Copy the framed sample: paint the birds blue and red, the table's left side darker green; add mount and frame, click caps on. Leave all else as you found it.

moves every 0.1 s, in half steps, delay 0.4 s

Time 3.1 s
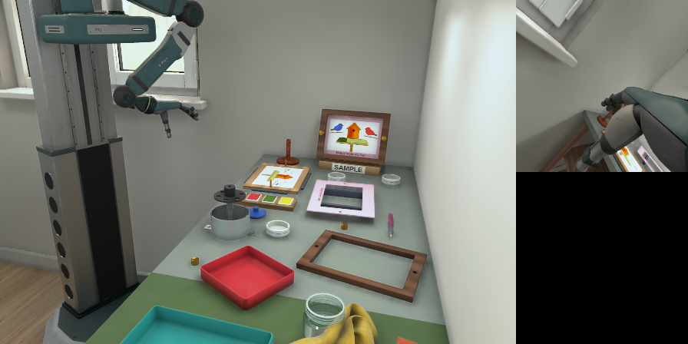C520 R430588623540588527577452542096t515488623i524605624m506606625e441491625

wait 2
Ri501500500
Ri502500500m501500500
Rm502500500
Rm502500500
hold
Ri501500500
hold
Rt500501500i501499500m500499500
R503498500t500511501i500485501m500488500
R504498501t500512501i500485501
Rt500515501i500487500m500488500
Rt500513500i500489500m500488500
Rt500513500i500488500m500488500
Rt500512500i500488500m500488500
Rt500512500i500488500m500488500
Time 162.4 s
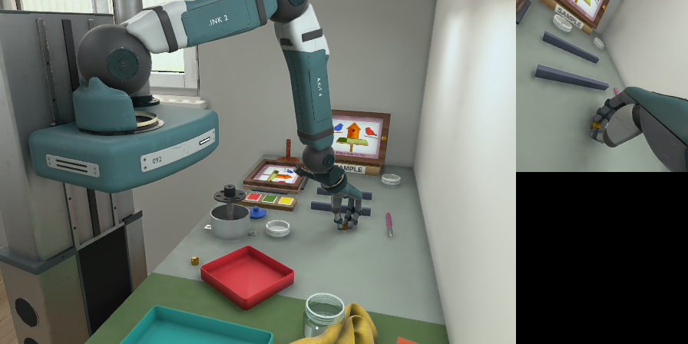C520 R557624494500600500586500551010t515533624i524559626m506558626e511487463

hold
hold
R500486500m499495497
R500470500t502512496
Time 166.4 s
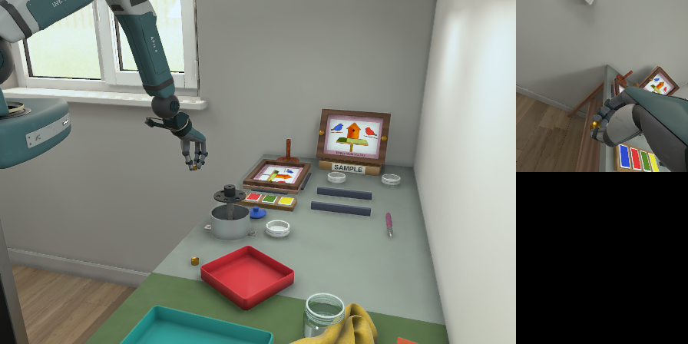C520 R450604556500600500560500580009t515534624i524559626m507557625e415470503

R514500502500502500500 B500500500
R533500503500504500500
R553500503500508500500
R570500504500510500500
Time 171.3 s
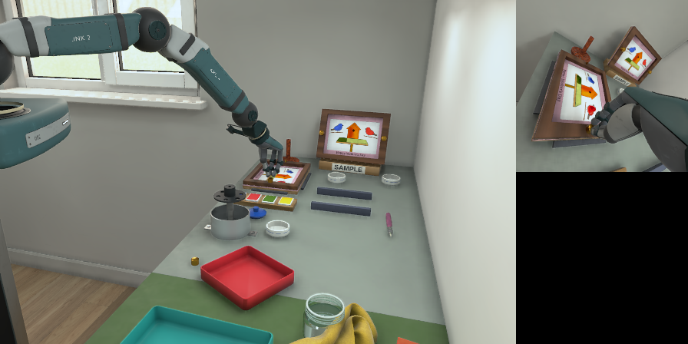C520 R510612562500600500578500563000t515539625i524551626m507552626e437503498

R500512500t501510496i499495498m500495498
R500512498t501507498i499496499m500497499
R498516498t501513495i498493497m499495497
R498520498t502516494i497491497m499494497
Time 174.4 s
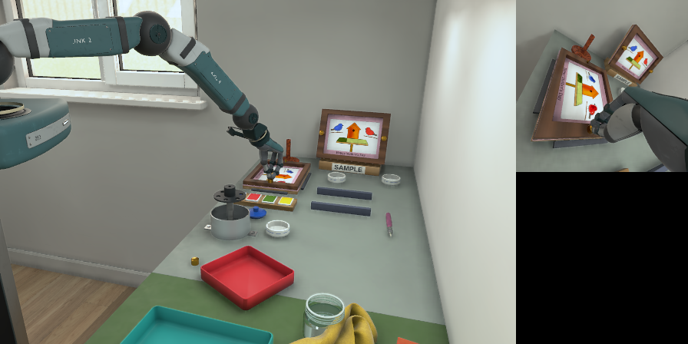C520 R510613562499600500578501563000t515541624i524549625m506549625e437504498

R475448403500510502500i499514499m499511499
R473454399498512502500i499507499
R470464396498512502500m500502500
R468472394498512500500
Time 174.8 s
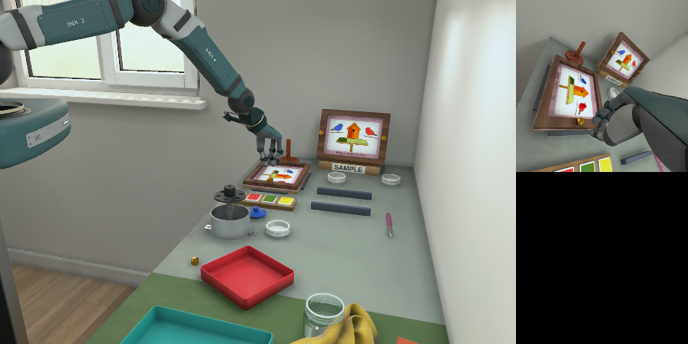C520 R508599552500600500580500560013t515532625i525559627m507562626e436486493

R463480393500514500500
R461486393500514500500
R460492393498514502500
R458496394498514502500
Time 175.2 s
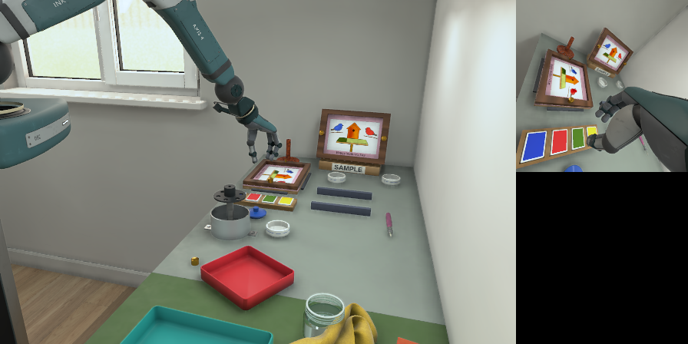C520 R502590532500600500585500553036t515522625i524572625m506572625e432469483

R458500394498516502500
R456504394498516500500
R456508394500518500500
R454514396500518500500
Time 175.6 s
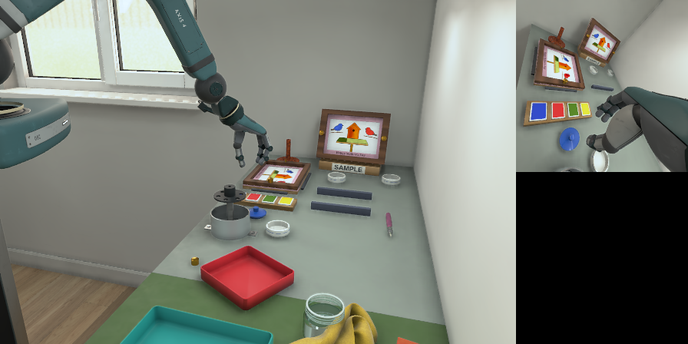C520 R494586511500600501589499545036t515521625i524572625m507572625e429459474

R454522398498520502500
R453532401498520502500
R454546406498520500500
R453556413498518500500
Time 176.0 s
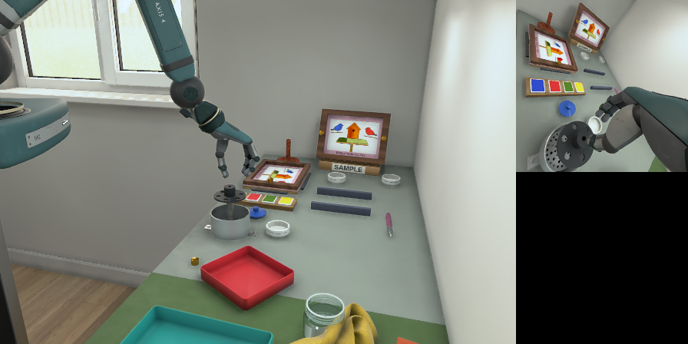C520 R485587490500600500594500534036t515521625i524572625m507572625e427453465

R454566419498518500500
R455570427500518500500
R459566436500516500500
R465556447500514500500
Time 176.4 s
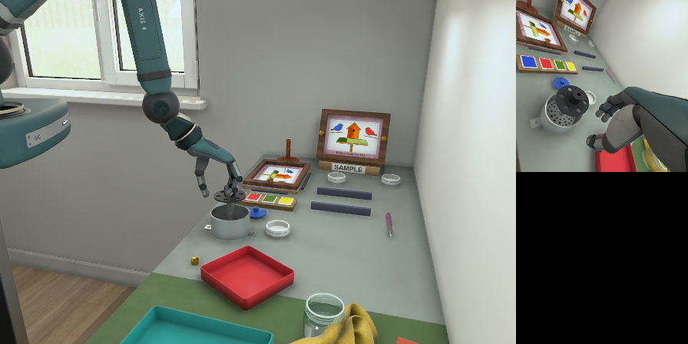C520 R475593470500600500598500521036t515521625i524572625m507572625e430454457

R475540462500510500500
R485528472500508500500
R493514485
hold
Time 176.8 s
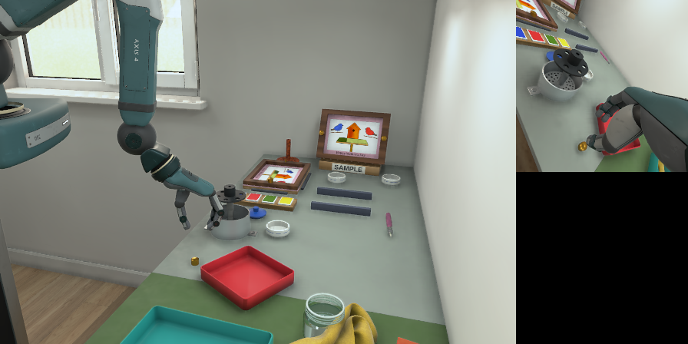C520 R465606456500600500600500508036t515521625i524572625m507572625e441466450

R500500498
hold
hold
hold
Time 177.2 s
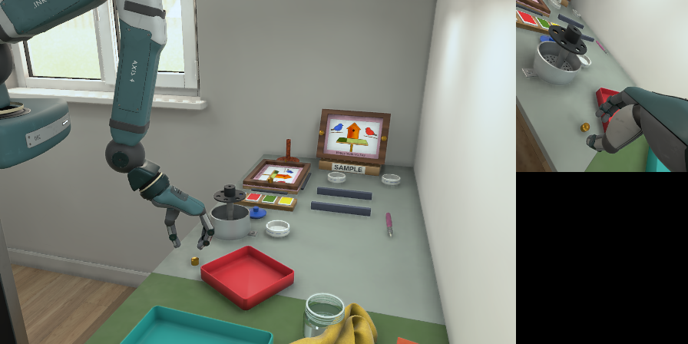C520 R462613450500600500600500502036t515521625i524572625m507572625e446473446

R505512505500498500500
R510526509
R510538509500498500500
R507542505500498500500
R502538502
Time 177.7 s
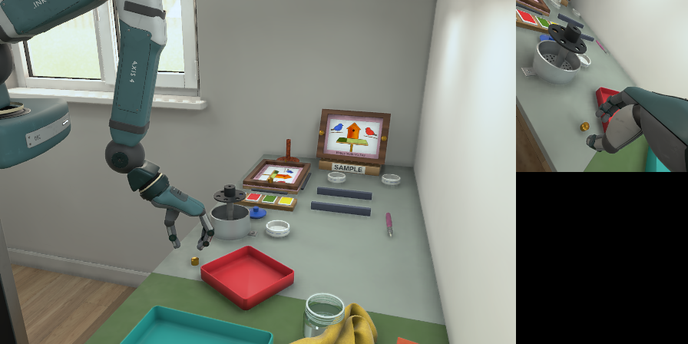C520 R462613450500600500600500502036t515521625i524572625m507572625e446473446

R502528500
R502516500
hold
hold
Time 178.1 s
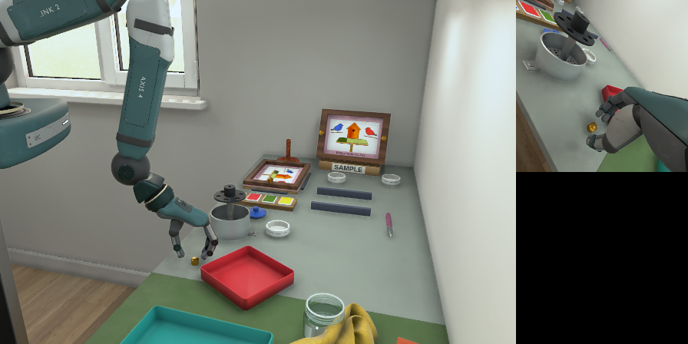C520 R463621451500600500600500504036t515521625i524572625m507572625e449480447

Rt500506500i500495500m500495500
hold
Rt500506500i500495500m500495500
Rt500505500i500495500m500495500
Rt500505500i500495500m500495500
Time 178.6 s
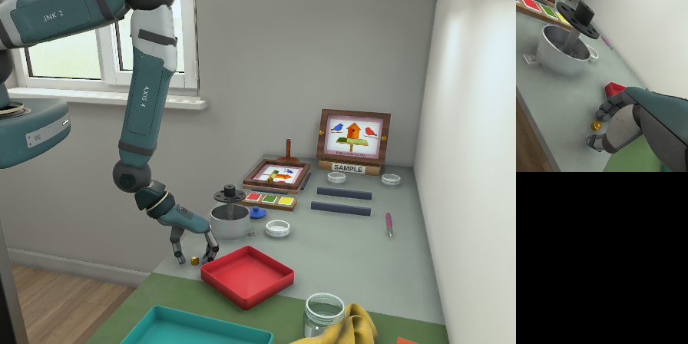C520 R464624451500600500600500504036t515521625i524572625m507572625e451484447

Rt500505500i500495500m500495500
Rt500505500i500494500m500495500
Rt500505500i500494500m500495500
Rt500505500i500494500m500495500
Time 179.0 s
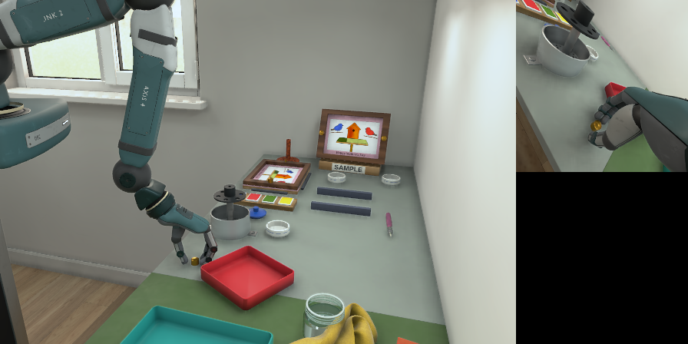C520 R464624451500600500600500504024t515528625i524567625m507567625e451484447

Rt500500499i500500499m500495500
Rt500505499i499497499m500499500
Rt501510497i499495498m500498498
Rt501514496i499493498m499497497
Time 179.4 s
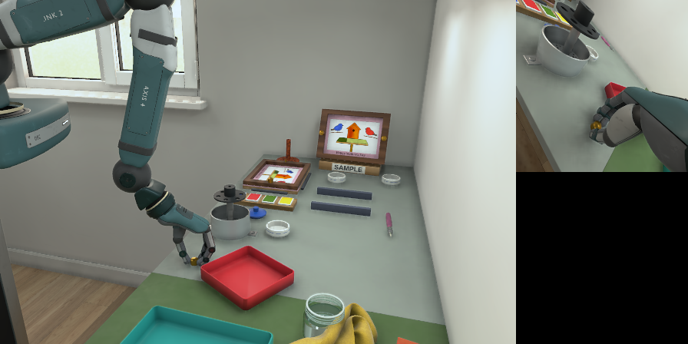C520 R464624451500600500600500504013t515532625i524561626m507560625e451484447

Rt501510497i499494498m499497498
hold
hold
Rt501509497
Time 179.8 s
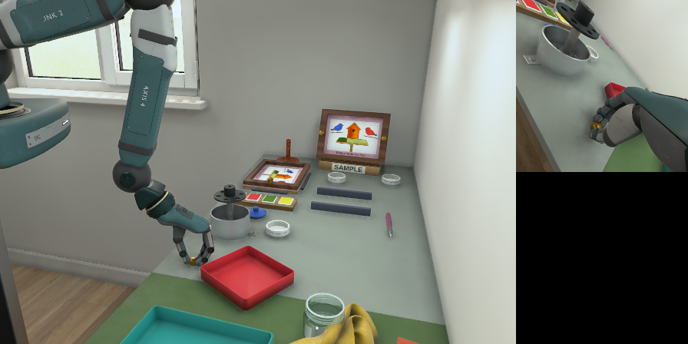C520 R464624451500600500600500504011t515533625i524560626m507559626e451484447

Rt501510497
hold
Ri499493498m500496498
hold
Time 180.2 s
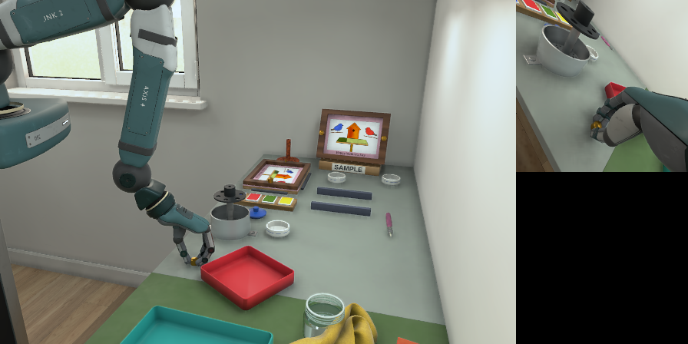C520 R464624451500600500600500504010t515534624i524559626m506559625e451484447

Ri498493498
Rt502511497
R500496500
R500484500
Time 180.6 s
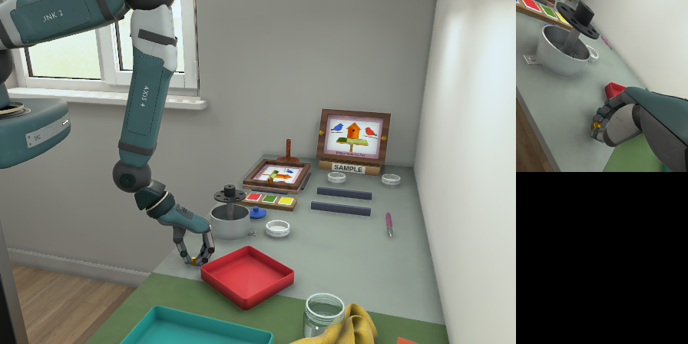C520 R464624451500600500600500504010t515534624i524559626m506559625e451484447

R500468502
R512454508500498500500t502512497
R530446519500494500500t502512496i499492497
R555458537500490500500
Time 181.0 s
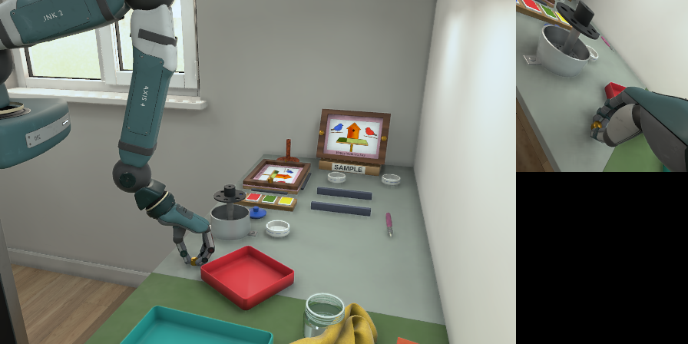C520 R464623451500600500600500504010t515534624i524559626m506558624e451484447

R574476552500486500500
R587488560500486500500
R590490564500488500500
R588490564502488500500
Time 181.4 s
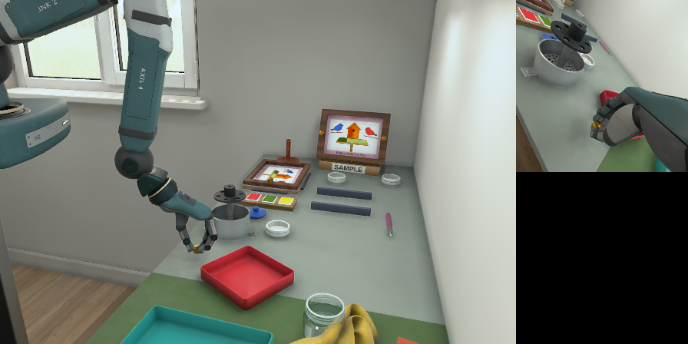C520 R466615453500600500600500506010t515534624i524559626m506558624e447475448

R586488564500488500500
R586488566500490500500
R587488568502490500500
R585490569502490498500
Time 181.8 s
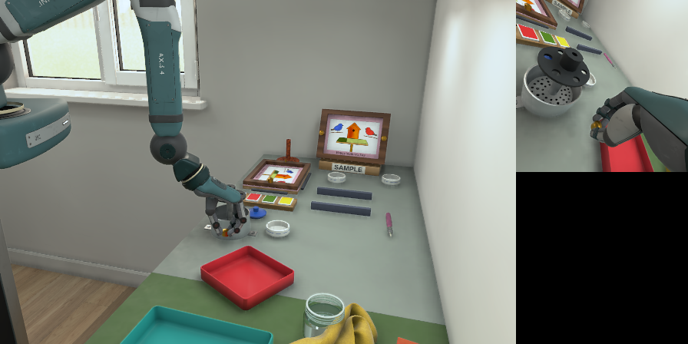C520 R483611464500600500599500515009t515535624i525559626m506558624e444471455

R583490569500490498500
R581488569500490500500
R581488571500492500500
R580488574502492498500
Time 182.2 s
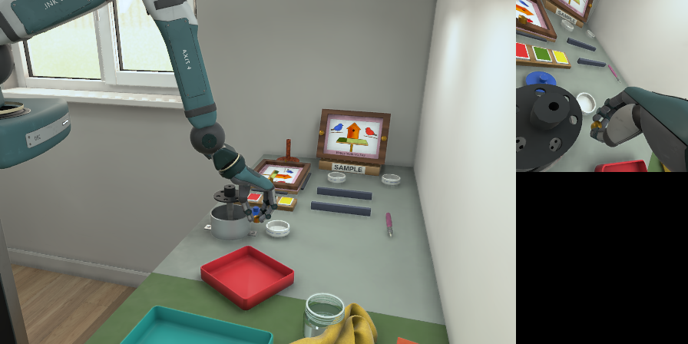C520 R501609478499600500597501522009t515535624i525559626m506558624e444474461

R580490574502492498500
R578490574502492498500
R575490570500494500500
R566490564500494500500
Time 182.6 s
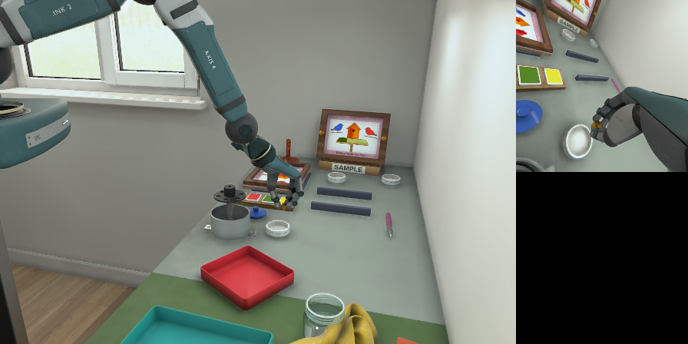C520 R518607492499600499596501529009t515535624i525559626m506558624e446480467

R555492551502496498500
R541494538502496498500
R527494526
R515496514
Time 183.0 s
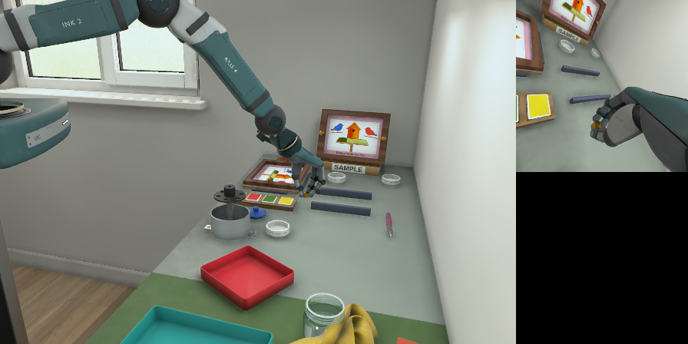C520 R534605507499600500594501534009t515535624i525559626m506558624e449491472

hold
hold
hold
B502500503
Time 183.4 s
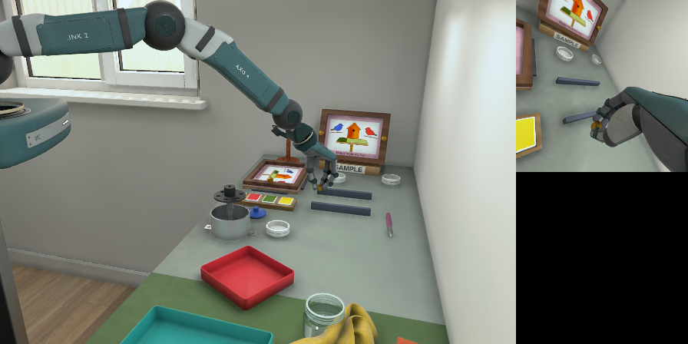C520 R543604515499600500593501537009t515535624i525559626m506558624e450501475

R500500500 B508500513
Ri498491497 B518500528
R501502504 B527501544
B535502558
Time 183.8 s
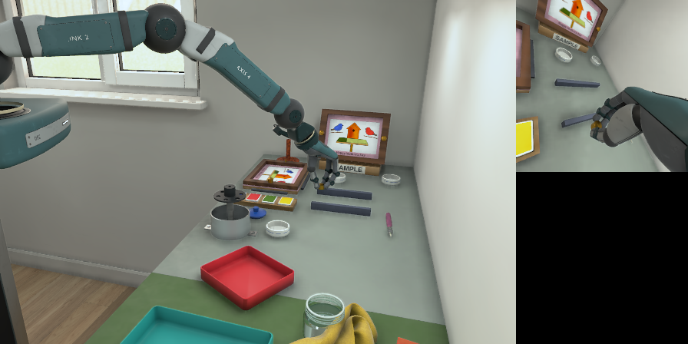C520 R544604516500600500593500537009t515535624i525559626m506558624e450502475

B541503567
R500500502 B546503572
B548503575
B549503576
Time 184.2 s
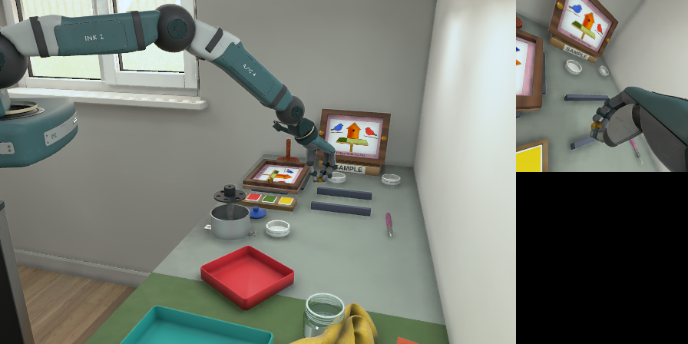C520 R544604534500600500589500545009t515535624i525559625m506558624e454502482

R498498500 B547503575
R498498500 B543503569
B536502559
B529502545
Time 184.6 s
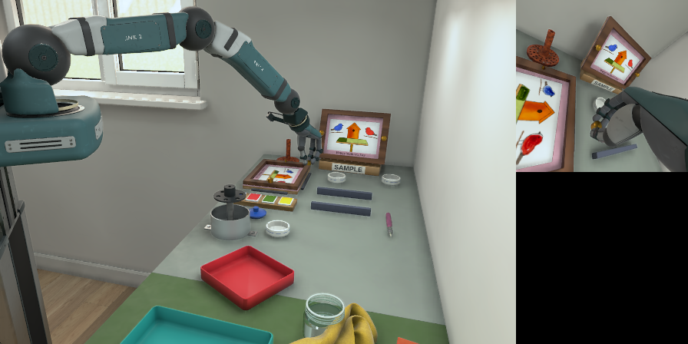C520 R540604574499600500578500562009t515535624i525559625m506558624e462502504

R501498496 B520501531
B511501517
R501498496
hold
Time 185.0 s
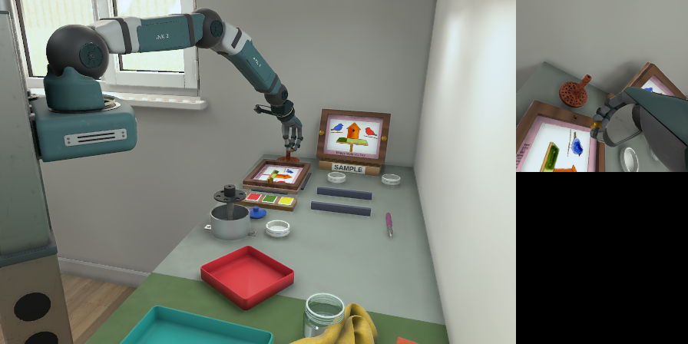C520 R529604609500600500565501576009t515535624i525559625m506558624e465502526

hold
hold
R500502500
R501510498
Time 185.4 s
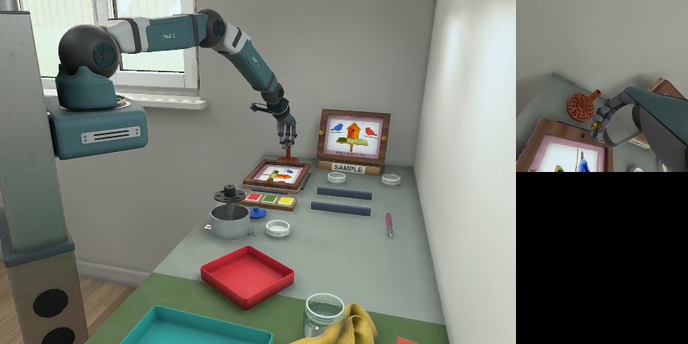C520 R526604616500600500562500579009t515535624i525559625m506558624e466502533

R501520496
R501524498
R501522498
R500512500
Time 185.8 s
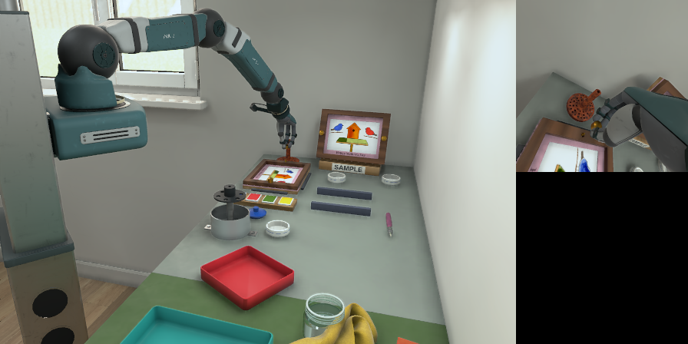C520 R526604616500600500562500579009t515535624i525559625m506558624e466502533

hold
hold
hold
hold
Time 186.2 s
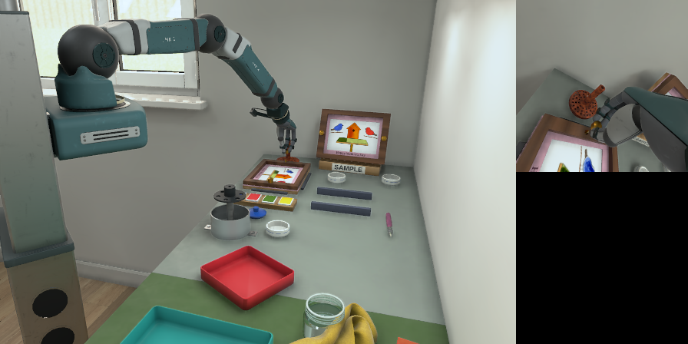C520 R526608615500600500562500579009t515535624i525559625m506558624e466506533

R501514498
R501526498
R499530497
R500522500503500499500
R498520499
R500514500
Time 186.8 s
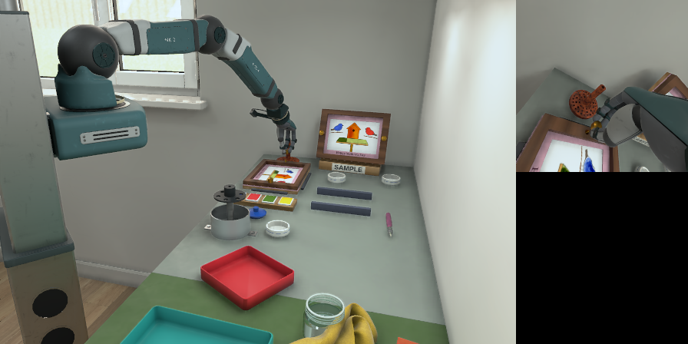C520 R526609616500600500562500579009t515535624i525559625m506558624e466507533

R500508500
hold
R500500500
hold
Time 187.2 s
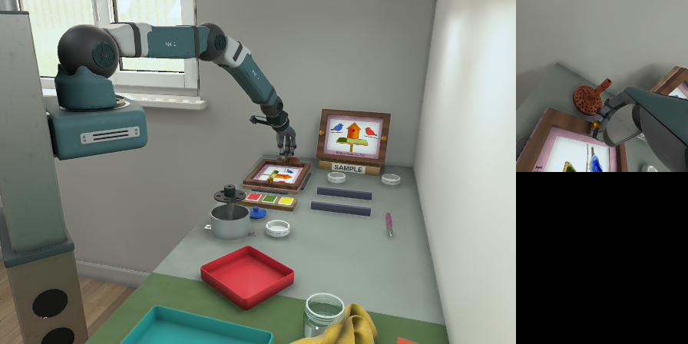C520 R526615615500600500562500579009t515535624i525559625m506558624e467511534

Rt502509498i498493498m500497500
Rt500503499i499498499m500499500
Rt500499500i500501500m500501500
Rt500497500i500503500m500503499
Rt500496500i500505500m500505500
